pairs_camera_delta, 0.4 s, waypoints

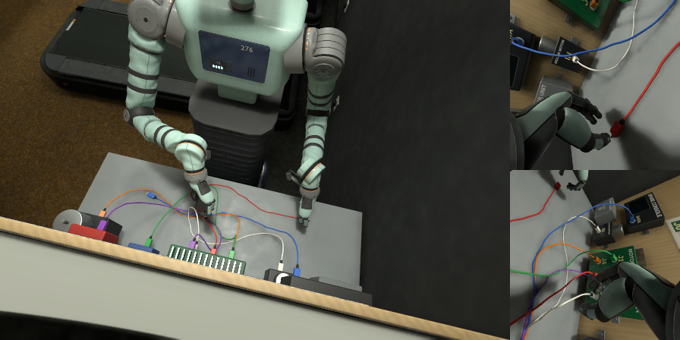R -172 118 817, -39 62 68, 67 70 -26, 25, tips 12 21 104, 20 58 105, 5 59 105. L 183 167 939, 22 46 86, 22 -88 42, 25, tips 13 -20 104, 20 -58 105, 5 -58 105. Base. Camera 960, 9 -41 -91

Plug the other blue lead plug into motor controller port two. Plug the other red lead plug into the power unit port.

R: position x=-88 y=-58 z=+30 rotation rx=-2.6 ry=+9.8 rz=+24.0 grip=+1 thumb thumb_x=+0 thumb_y=+0 thumb_z=+0 middle middle_x=+0 middle_y=+0 middle_z=+0 | L: position x=+0 y=+0 z=+0 rotation rx=-0.1 ry=-0.1 rz=+0.0 grip=-1 thumb thumb_x=+0 thumb_y=+0 thumb_z=+0 index index_x=+0 index_y=+0 index_z=+0 middle middle_x=-1 middle_y=-1 middle_z=+0 | base forward=+0 left=+0 turn_left=+0.0
